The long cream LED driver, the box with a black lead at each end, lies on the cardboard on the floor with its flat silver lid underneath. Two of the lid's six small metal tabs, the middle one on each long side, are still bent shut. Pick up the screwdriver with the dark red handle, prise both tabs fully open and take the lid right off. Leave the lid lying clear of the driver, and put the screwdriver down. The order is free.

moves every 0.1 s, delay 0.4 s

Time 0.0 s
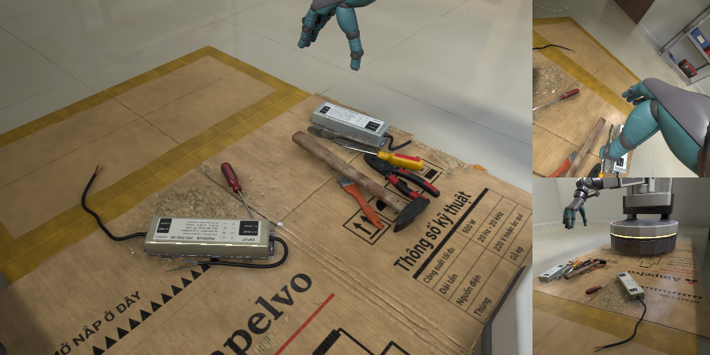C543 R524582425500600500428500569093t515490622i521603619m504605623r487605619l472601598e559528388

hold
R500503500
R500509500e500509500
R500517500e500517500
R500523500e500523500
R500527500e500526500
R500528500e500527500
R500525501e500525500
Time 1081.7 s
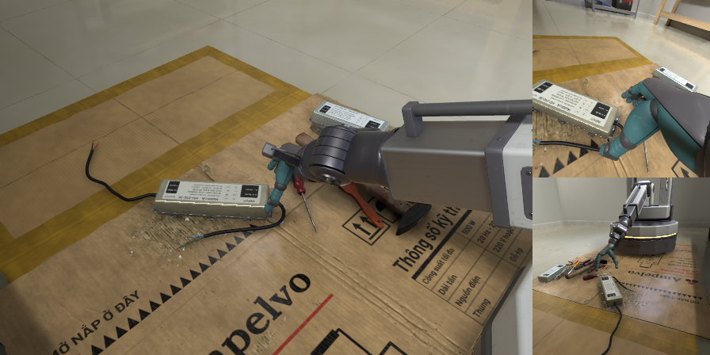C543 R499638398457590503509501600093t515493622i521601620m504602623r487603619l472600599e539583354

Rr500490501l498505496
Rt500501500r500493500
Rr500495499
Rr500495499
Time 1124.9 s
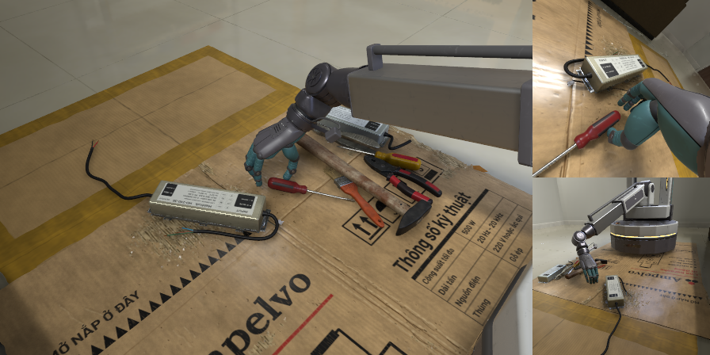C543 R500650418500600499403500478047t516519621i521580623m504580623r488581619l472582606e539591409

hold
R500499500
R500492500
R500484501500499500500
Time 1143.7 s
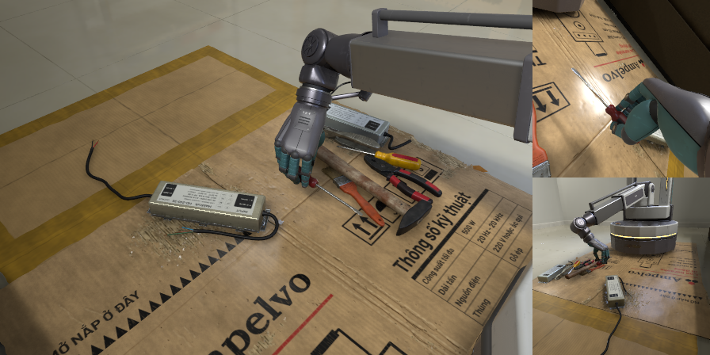C543 R515632399499600501452501412017t515530622i522562623m504560623r487556619l473557607e540575405

R500496497501519501500
R501496497501519501500
R501496497500519501500
R500496496500519501500
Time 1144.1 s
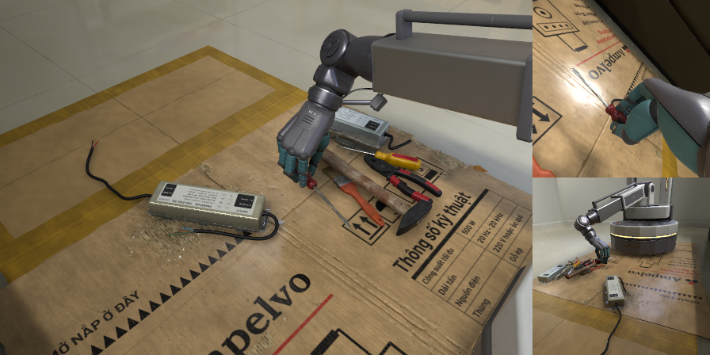C543 R515631398499600502430501429017t515530622i522562623m504560623r487556619l473557607e546573399

R500496496501519500500
R500496496502519500500
R500496495502519500500
R499497495502519500500
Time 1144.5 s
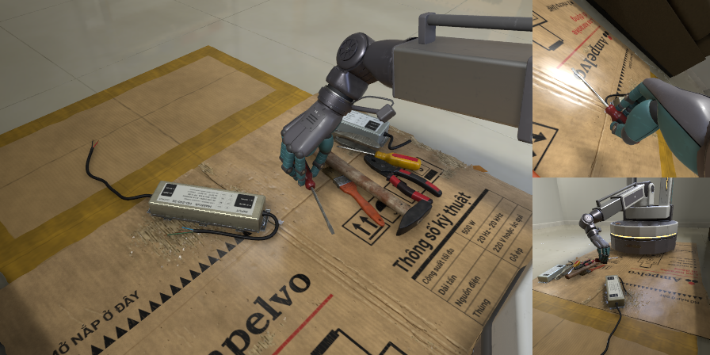C543 R515629397499600503413500451017t515530622i522562623m504560623r488556619l473557607e552571391

R499497495502519500500
R499497495502519500500
R499496495502519500500
R499496495502519500500
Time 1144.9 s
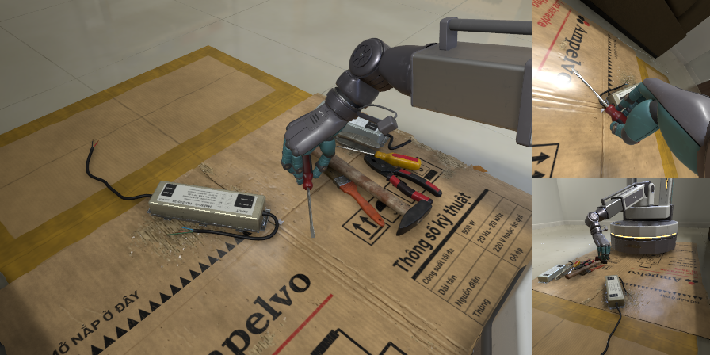C543 R515628395500600505403501477017t515530622i522562623m504560623r488556619l473557607e555569381

R499496495502519499500
R499497495502519499500
R499497494502519499500
R499497494502519499500
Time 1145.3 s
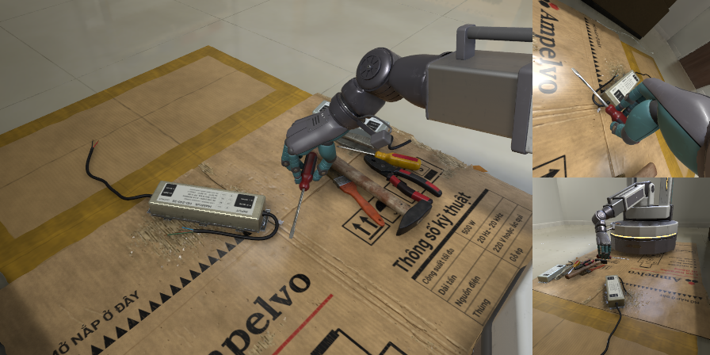C543 R514626393502600508400502505017t515530622i522562623m504560623r488556619l473557607e555567371

R498497495502519499500
R498497495502519500500
R498496495502519500500
R498496495502519499500
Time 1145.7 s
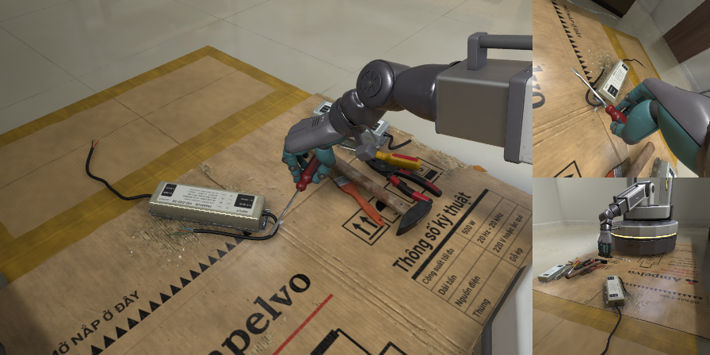C543 R514625391506599509405503532017t515530622i522562623m504560623r488556619l473557607e554566362

R498497495502519499500
R498497494502519498500
R498497494502519497500
R497498494503518495500t503524490i498487496
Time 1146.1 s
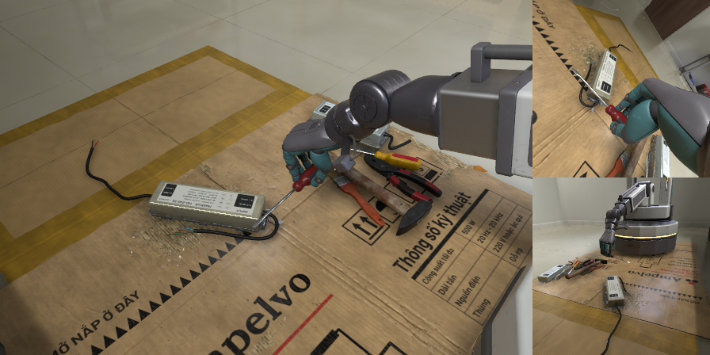C543 R514623389510599510418502557017t515530622i522562623m504560623r488556619l473557607e550565354

R496499494503518493500
R496499494502517491500
R495499493502516490500
R495500493502515488500
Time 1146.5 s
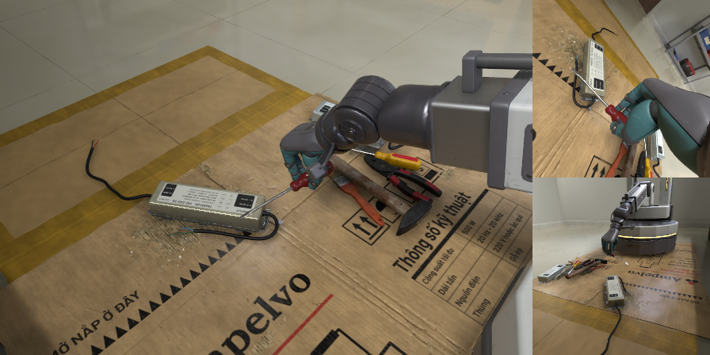C543 R513622387516598510436503577017t515530622i522562623m504560623r488556619l473557607e543564347

R495501493502515487500
R495501493501515487500
R494501493501515487500
R494501493501514487500
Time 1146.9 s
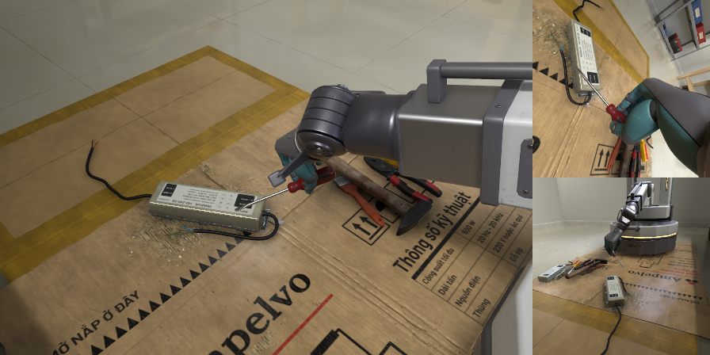C543 R512622384531595508457507590017t516530622i520563623m504560623r488555619l473557607e530564343

R495502493501514488500
R496503494501513488500
R497508496501510491500
R497512497500506494500t501523491
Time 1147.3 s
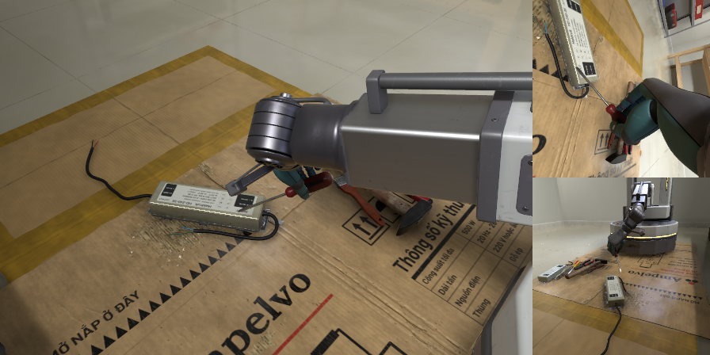C543 R511622380548588501479510597017t516530622i520563623m504560623r488555619l473557607e515567342

R499509498500503497500
hold
hold
R500500501499500500500
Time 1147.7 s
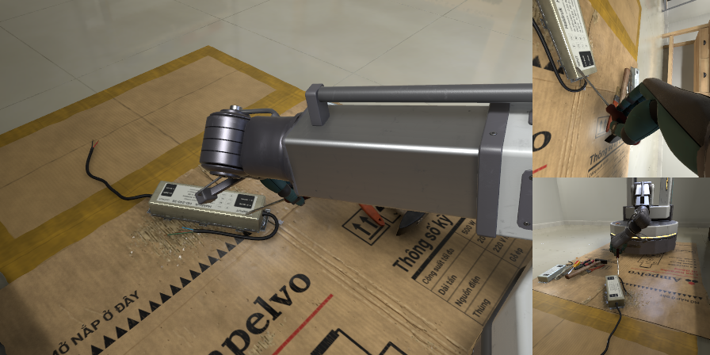C543 R510624378560580494496510599017t516530622i520563623m504560623r488555619l473557607e504572343

hold
R500501500
R500506500
R500510500t500523491m500490496
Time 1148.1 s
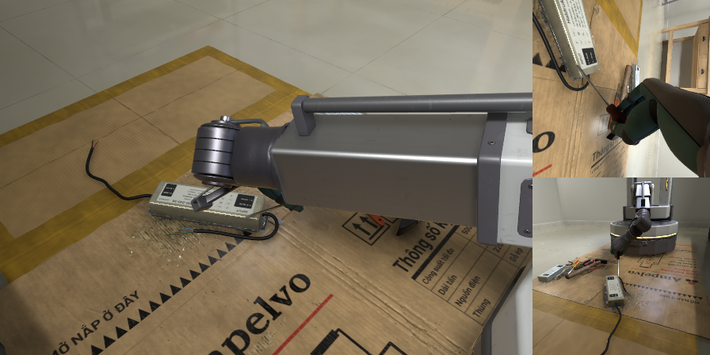C543 R509625378561579493498510599017t516530622i520563623m504560623r488555619l473557607e503573343

R500508500
R500504500
hold
hold
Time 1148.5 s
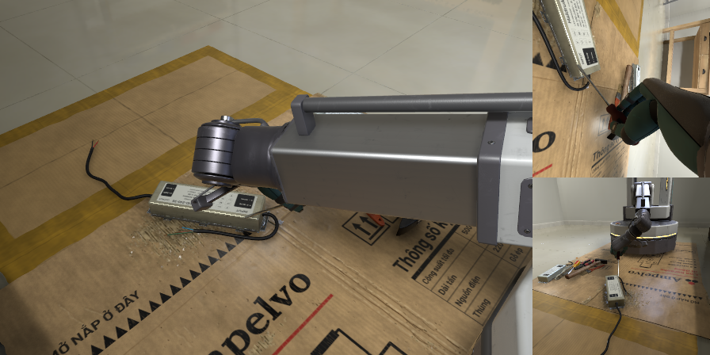C543 R509626378561579493498511599017t516530622i520563623m504560623r488555619l473557607e503575343

hold
hold
hold
hold
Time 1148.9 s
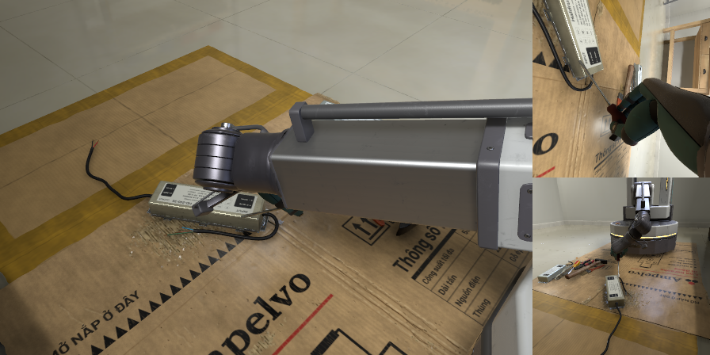C543 R509628378561579493498511599016t516530622i520563623m503560623r488555619l473557607e503575343

hold
Rt499523490m501490495
R500500499
R499499495
R498499493500500499500
R498499494500500497500
R499500496499500495500
R499502498499500494500
R498502500499500493500
R498502501498500492500
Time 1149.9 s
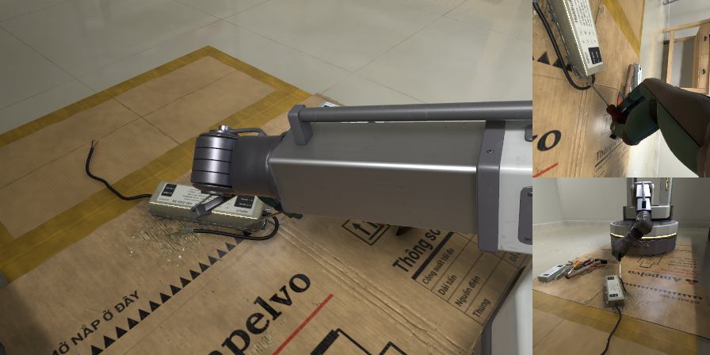C543 R509628375563578493498511599017t515530622i520562623m504560623r488555619l473557607e502575341

R498502501498500493500
R499503500499500493500
R499502500500500495500
hold
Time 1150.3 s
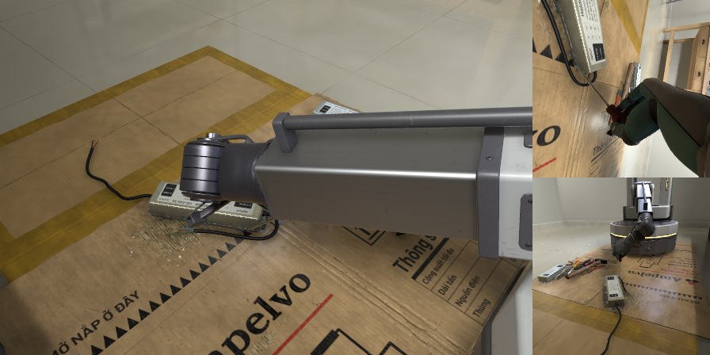C543 R509628375570571491500513599017t515530622i520562623m504560623r488555619l473557607e498578342

hold
hold
hold
hold
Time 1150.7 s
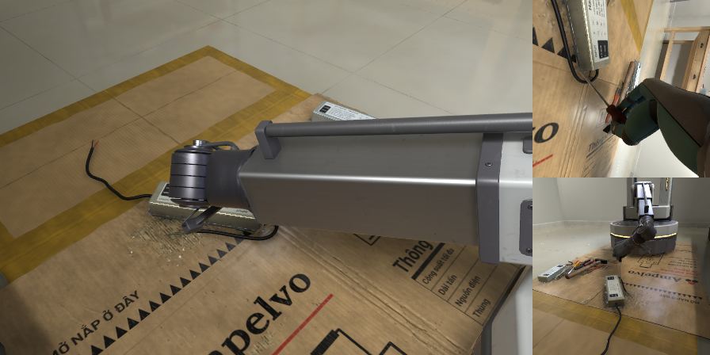C543 R508629375575566491500513599017t515530622i520562623m504560623r488555619l473557607e495581343

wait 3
R502501502498501503500
R504502504496502506500
R505503505495503508500
R504503505496503509500
R505503506496502509500
R505503505496502509500
R504504505496502508500
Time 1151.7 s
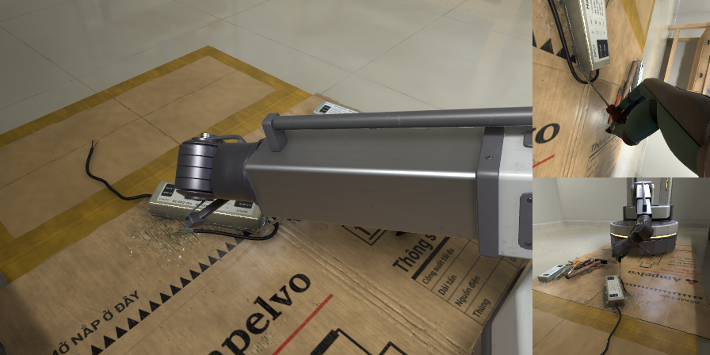C543 R509630376570570486502518598017t515530622i520562623m504560623r488555619l473557607e498579346

R502504504496502507500
R500503504
R498502504
R497502503500500501500
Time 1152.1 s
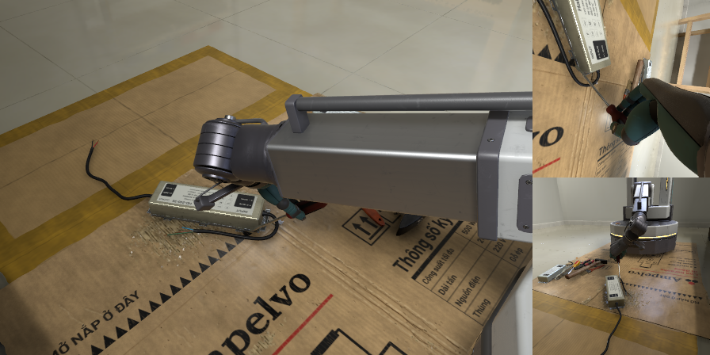C543 R511631378560578480502523597017t515530622i520562623m504560623r488555619l473557607e504576350

R497502503
hold
hold
hold
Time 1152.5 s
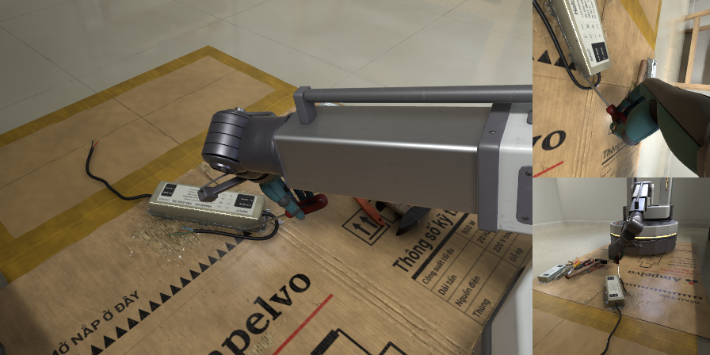C543 R510633379557579478502525597017t515530622i520562623m504560623r488555619l473557607e505576352

hold
hold
Rt499523491r500499500
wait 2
Rr500497499
hold
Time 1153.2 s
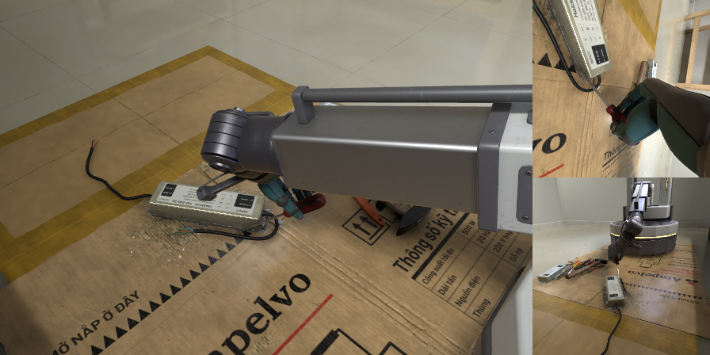C543 R510633380556580478502525597017t515530622i520562623m504560623r488555619l473557607e505576353

hold
hold
hold
R499499499501502499500
R498499497501503498500
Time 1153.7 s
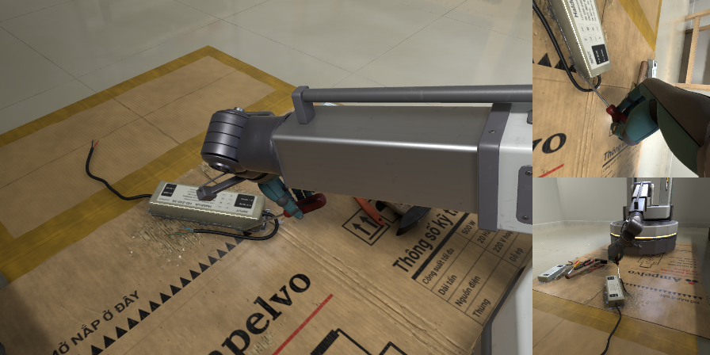C543 R510633380556580478502525597017t514530622i520562622m504560623r487556619l473557607e505576353

R497499497501504497500
R498499497501504497500
R497499497501504498500
R498499497501504498500
R498501499
R498502500
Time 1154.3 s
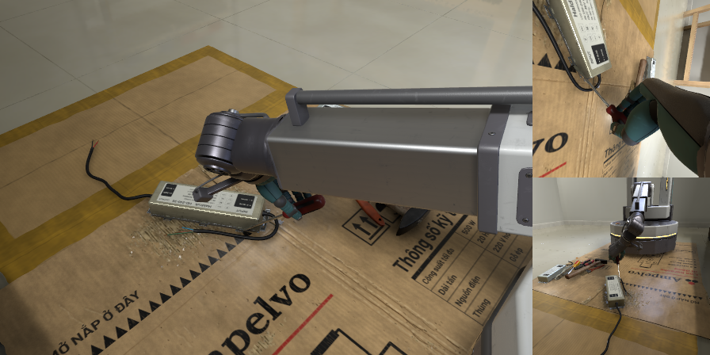C543 R509633379558578476507524597017t514530622i520562622m504560623r487556619l473557607e501577352

hold
hold
hold
hold
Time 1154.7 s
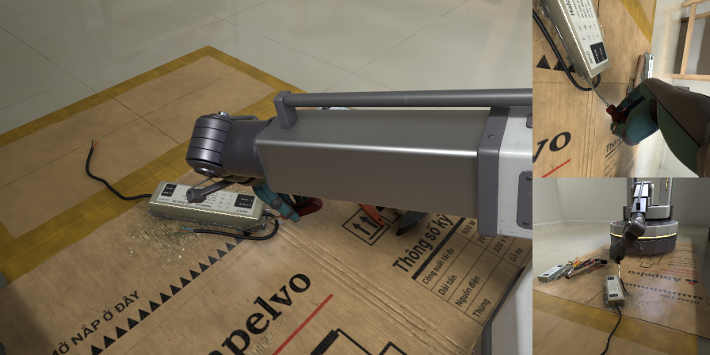C543 R508633378558577475512522597017t514530622i520562622m504560623r487556619l473557607e499578352

hold
hold
hold
hold
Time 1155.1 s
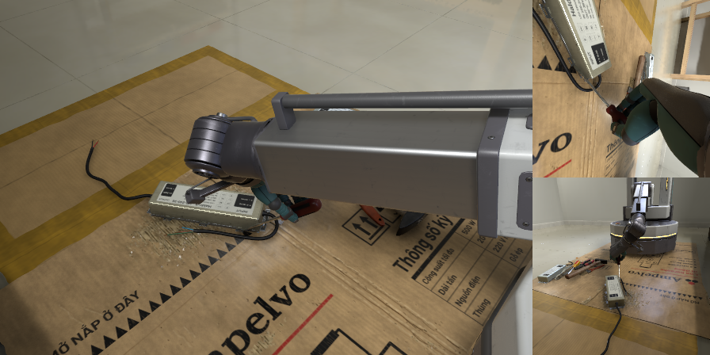C543 R508633378558577475512522597017t514530622i520562622m504560623r487556619l473557607e499578352

R500500501500501501500
hold
R499500501500501501500t501523491i501488497
R499501501
R499501501
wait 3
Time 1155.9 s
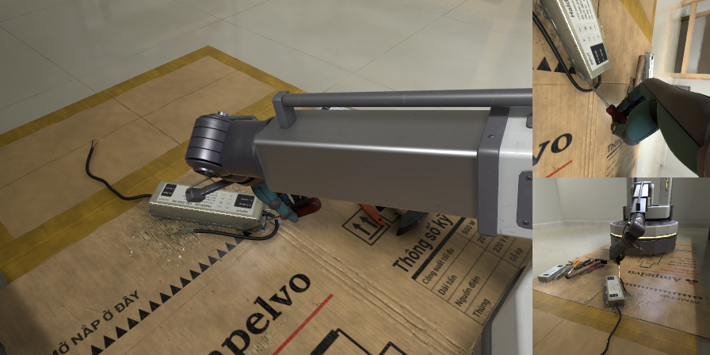C543 R508633378557578474513522597017t514530622i521562623m504560623r487556619l473557607e499578353

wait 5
R501500501
R501500502
R501500502t502523492r501496498
R501500502
hold
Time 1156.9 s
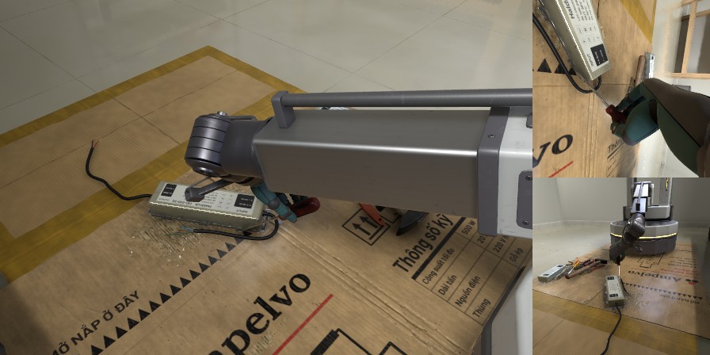C543 R508633378557578474513522597017t515530622i522562623m504560623r487556619l473557607e499578353

hold
hold
Rt502525490m501491496r500497499
hold
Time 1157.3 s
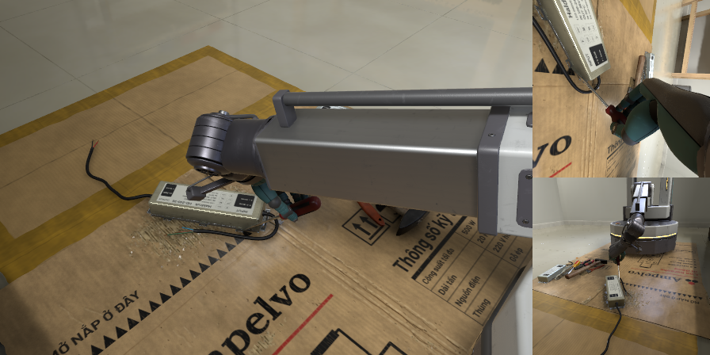C543 R508633379557578474513522597017t515529622i522561623m504560623r488555619l473557607e499578354

hold
hold
hold
R500499499
R500498499
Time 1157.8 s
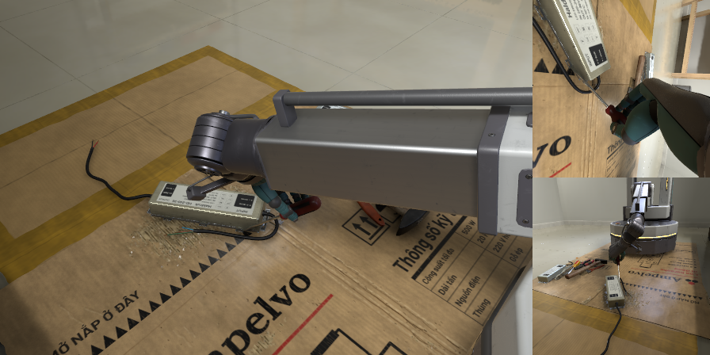C543 R508633379557578474513522597017t515529622i522561623m504560623r487555619l473557607e499578354

R500497499
R500498499
R500498500
hold
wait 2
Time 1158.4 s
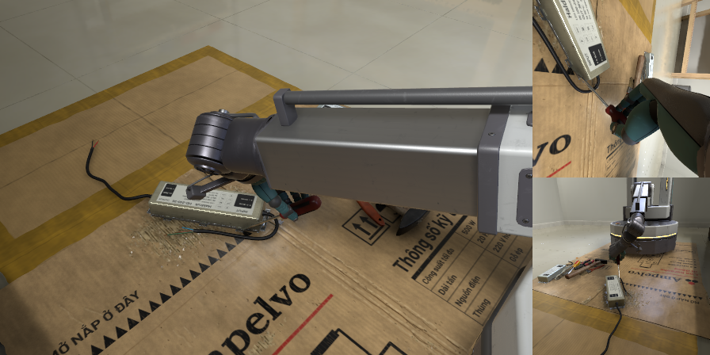C543 R508632379557578474513522597017t515529622i522561623m504560623r487555619l473557607e500577353

hold
Rt503524491i498488497
hold
hold
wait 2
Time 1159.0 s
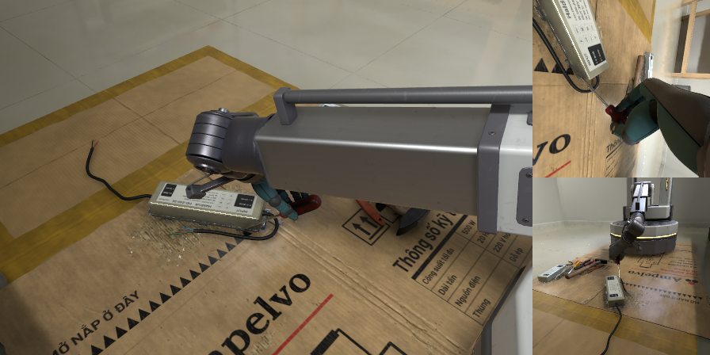C543 R508632379557578474513522597017t515529622i522562623m504560623r487555619l473557607e499577353

R500501500
R501502500501501502500
R502503500
R502503499501501502500
R501503499501501502500
R500503500
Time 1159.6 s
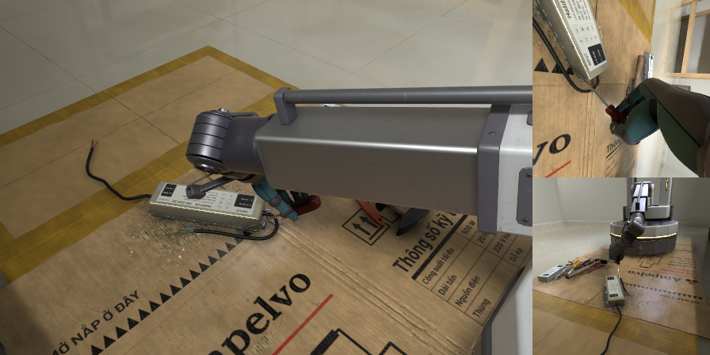C543 R508632379557578474513522597017t515529622i521561622m504560623r487555619l473557607e500577353

R500503500500500502500
R500502500500500502500
R500502500501500502500
R500502500501501502500
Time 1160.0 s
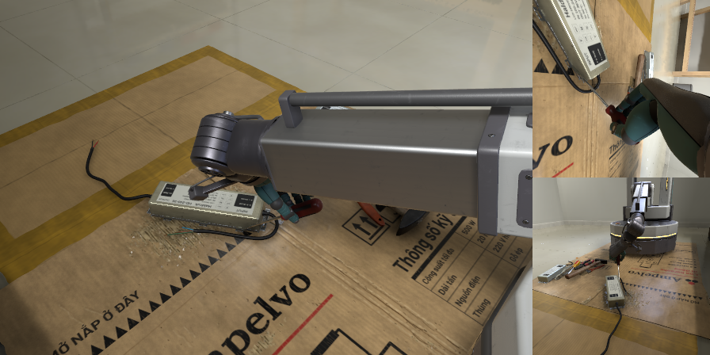C543 R509634378554580475514521597017t515529622i521561622m504560623r487555619l473557607e501578352

R500503500
R500502500500500502500
R500501500
hold
